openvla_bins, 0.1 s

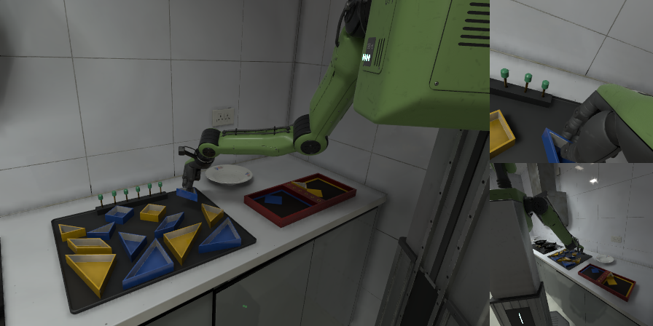R -193 88 1027, -23 94 26, -34 -33 88, 0, tips 15 40 124, 23 54 125, 6 53 125, -10 43 56. Base. Camera 550, 6 -93 -36

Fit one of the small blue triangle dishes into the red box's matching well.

130 127 130 125 135 130 0 128 128 128 128 128 128 128 128 128 128 128 128 128 128 128
